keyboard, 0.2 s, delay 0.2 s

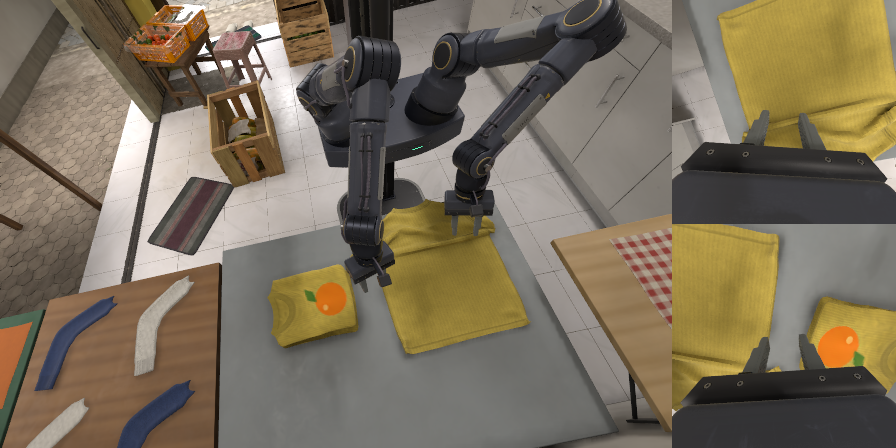R -13 794 296, 4 98 -17, -89 -4 -45, 42. L 241 781 426, 6 96 -28, -98 11 17, 42. Base. Camera 911, -12 85 52, 99 14 0

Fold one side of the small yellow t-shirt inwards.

R> d11 f1 s18 k1 e2 l1 L> a35 f3 w2 k2 q3 j1
